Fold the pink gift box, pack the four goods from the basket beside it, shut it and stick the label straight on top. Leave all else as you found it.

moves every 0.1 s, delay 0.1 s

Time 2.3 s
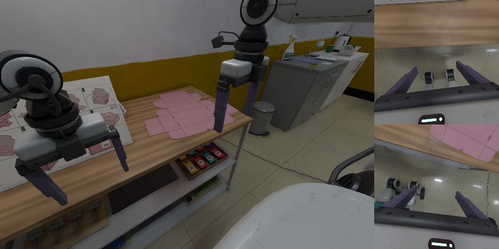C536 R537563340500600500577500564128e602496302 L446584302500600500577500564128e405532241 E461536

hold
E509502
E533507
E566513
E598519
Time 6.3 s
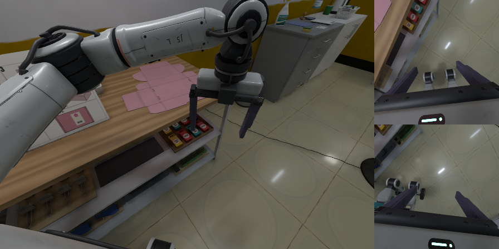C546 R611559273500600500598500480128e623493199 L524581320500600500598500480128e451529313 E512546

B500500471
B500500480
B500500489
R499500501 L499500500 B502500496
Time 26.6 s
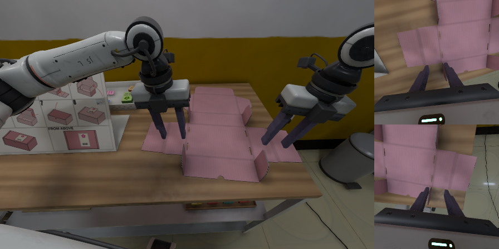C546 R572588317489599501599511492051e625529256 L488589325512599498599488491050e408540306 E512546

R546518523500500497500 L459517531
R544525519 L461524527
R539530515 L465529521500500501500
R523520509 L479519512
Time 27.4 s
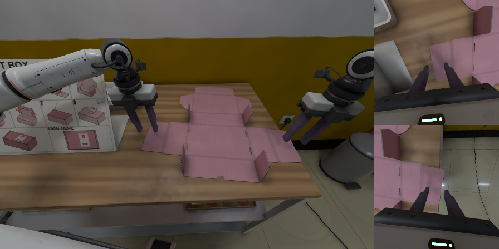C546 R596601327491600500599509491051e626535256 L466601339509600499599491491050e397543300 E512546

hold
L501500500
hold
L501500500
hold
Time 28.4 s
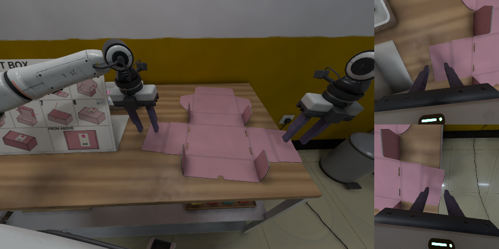C546 R596604328491600500599509491051e625536257 L467604339509600498599491491050e398545300 E512546

R498513501e499505502 L503513500
R493507501e498502503 L507506500
R487500502 L513501500
R488490501 L514492499
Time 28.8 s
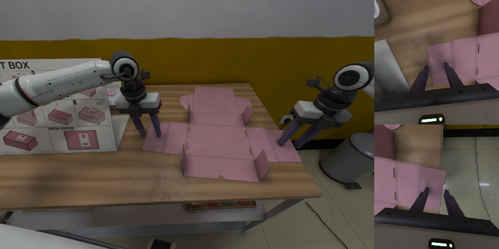C546 R594609328491600501599509491051e625537257 L468608339508600499599492492050e399546301 E512546

R490481500 L513482499
R484476501 L515476498
R480477502 L519477497
R477480502 L523480497
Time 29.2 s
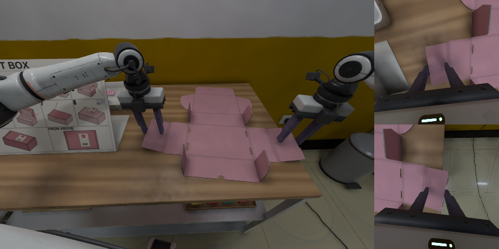C546 R591601329494600500599506491053e623533259 L472601339506600499600494493052e404543304 E512546

R479485502 L521484497
R501498500 L499497499
R526510498 L475511502
R524525498e508509490 L477525502
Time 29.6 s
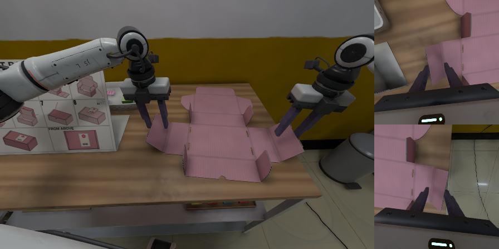C546 R590596328493600500599507492051e624533258 L473596339508600499599492492050e401542302 E512546

R509535499e503510497 L491534501
R496525501 L504525500
R488506501 L512506499
R486488501 L514488499
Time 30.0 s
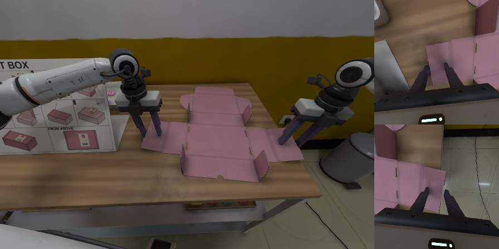C546 R594607328491600500599509491051e625536257 L469607339509600498599491492050e400546301 E512546

R484480501 L516479499
R479478502 L521477498
R475482502 L526480497
R472487502 L530486497
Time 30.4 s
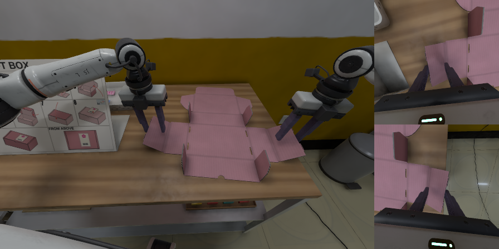C546 R588598329493600501599507491052e622532261 L475598339507600499599493492051e406543305 E512546

R473490502 L528490498
R473492502 L528492497
R474495502 L527494497
R484498502 L517498498
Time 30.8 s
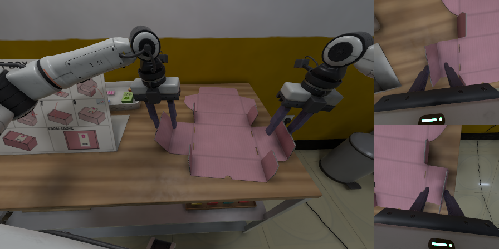C546 R578594330492600501599508491051e619531264 L485594338508600499599492492050e413541308 E512546

R494499501 L506499499
L501500500
L501500500
hold
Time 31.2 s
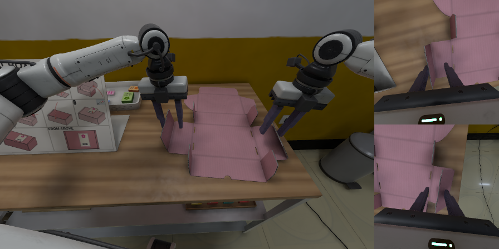C546 R573594330492600501599508491051e618531265 L490594337509600499599491492050e416541309 E512546

R501502500500500500477 L499502500500500500478
R508513499500500498500e502501498 L492514501500500501500
R515526499500499497460e505506495 L485527502501500503460
R518532499500499495460e503511498 L483532502501500505500
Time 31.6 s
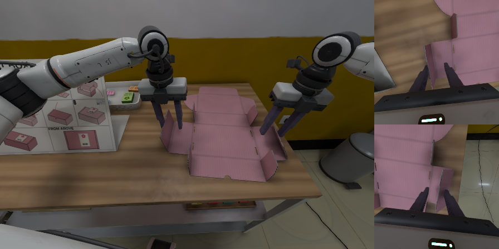C546 R575596330493600501599507491051e618531265 L488596338508600499599492492050e415542309 E512546

R517530498499500494460e500509501 L485529501500500506500
R510520498 L490518501500500505500
R507523498498501499490 L490517501499500505493
R501524498498500501490 L491517501499500505493
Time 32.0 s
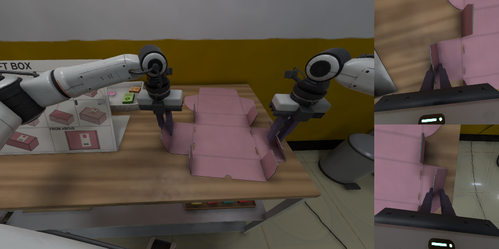C546 R581602331501600502600499492020e619533266 L484604339504600501600496491014e413545309 E512546

R499525498498500502491 L487517501499499506495
R499523498498500503490 L487517501499499507495
R500522499498500503490 L487517501499499507495
R500521499498500503490
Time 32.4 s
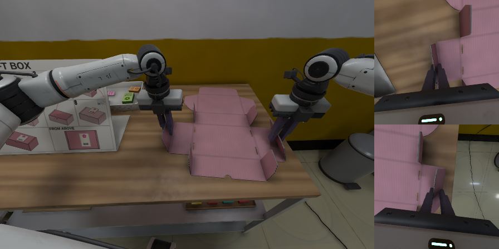C546 R581603331503600502600497492021e618533266 L485603339507600501599493491008e413545309 E512546

R497523498498500504488
hold
hold
hold
